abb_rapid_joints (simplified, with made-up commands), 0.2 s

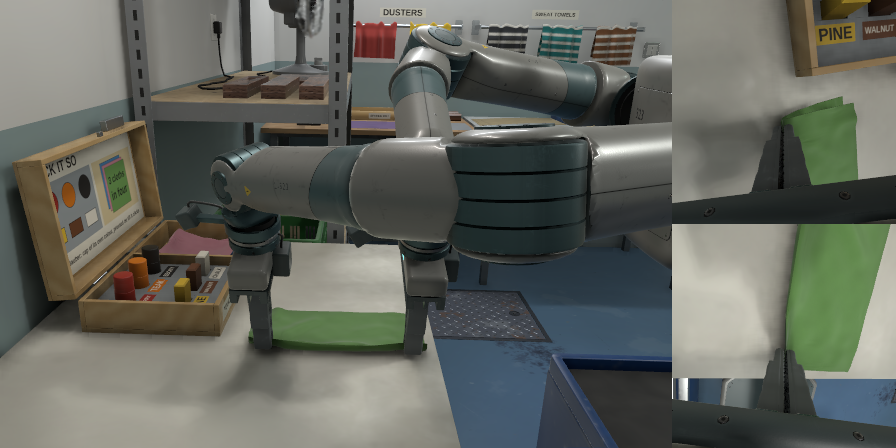R joints 103 -18 -112 80 -72 82 -91, 488 174 18, 1 -26 -97, 5 -96 26, 2. L joints 92 36 -100 81 103 -71 45, 701 183 20, 1 -26 -97, 4 -97 26, 2. Torso joints 599. Base. Camera 547 898 426, 7 -95 -31, -100 -8 1
T_ROB_R: MoveAbsJ [103.2,-18.3,-112.2,80.0,-72.3,82.1,-90.5], v10, fine, tool0;
T_ROB_R: g_MoveTo 2.4;
T_ROB_L: MoveAbsJ [91.8,35.5,-99.6,81.4,103.3,-70.9,45.2], v10, fine, tool0;
T_ROB_L: g_MoveTo 2.3;
Set_torso [598.7];
Set_base [0.0,0.0,0.0];

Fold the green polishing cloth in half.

T_ROB_R: MoveAbsJ [103.0,-18.7,-112.1,79.2,-72.1,82.3,-90.8], v20, fine, tool0;
T_ROB_R: g_MoveTo 14.4;
T_ROB_L: MoveAbsJ [91.7,35.8,-99.6,81.3,103.4,-71.0,44.8], v10, fine, tool0;
T_ROB_L: g_MoveTo 14.3;
